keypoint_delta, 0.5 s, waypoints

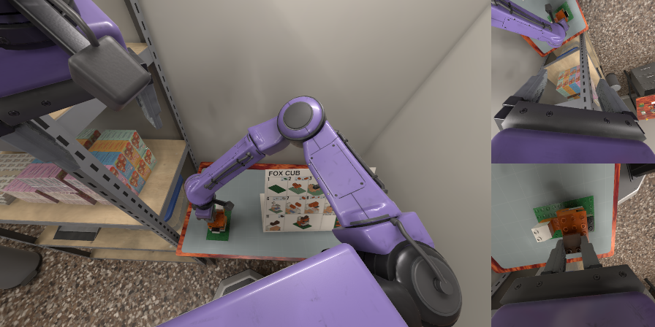R -139 636 249, 0 100 0, -5 0 -100, 30. L -168 138 159, -22 96 20, -69 -1 -73, 94. Base. Camera 758, 0 78 63, 100 0 0

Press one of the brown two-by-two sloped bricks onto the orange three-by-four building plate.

R500515501499500470502500529 L500500500500500500500500500 B500500500
